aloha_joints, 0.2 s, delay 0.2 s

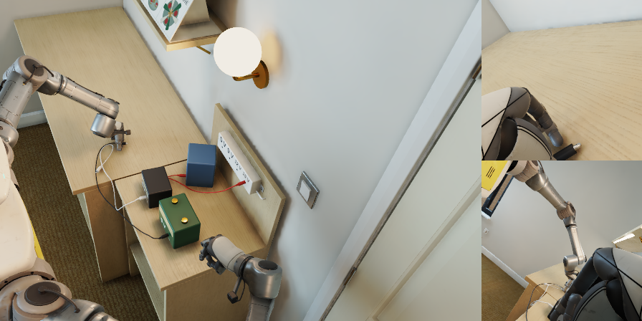R joints 76 71 -102 98 -5 55 68, 520 -161 1016, -17 46 -87, -15 86 49, 0, tips 22 48 87, 19 51 134, 6 47 80, -11 43 71. L joints 57 77 -96 79 -135 42 -65, 574 599 762, 12 -7 -99, -48 -88 0, 12, tips 16 -30 122, 18 -71 123, 7 -46 80, -11 -44 72. Torso joints 750. Base. Camera 124 -706 2153, 45 52 -73, 83 -54 13
[0.987, 1.338, -1.667, 1.380, -2.353, 0.731, -1.140, 0.11, 0.016, -0.030, 0.122, 0.018, -0.071, 0.123, 0.007, -0.046, 0.080, -0.011, -0.044, 0.072, 1.322, 1.234, -1.789, 1.709, -0.092, 0.965, 1.193, 0.00, 0.022, 0.048, 0.087, 0.019, 0.051, 0.134, 0.006, 0.047, 0.080, -0.011, 0.043, 0.071, 0.750, 0.000, 0.000, 0.000]

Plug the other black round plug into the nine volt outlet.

[0.985, 1.334, -1.667, 1.377, -2.356, 0.731, -1.136, 0.06, 0.017, -0.035, 0.122, 0.019, -0.067, 0.124, 0.007, -0.047, 0.080, -0.011, -0.044, 0.071, 1.322, 1.233, -1.789, 1.708, -0.092, 0.966, 1.193, 0.00, 0.022, 0.048, 0.087, 0.018, 0.051, 0.135, 0.006, 0.047, 0.080, -0.011, 0.043, 0.071, 0.749, 0.000, 0.000, 0.000]
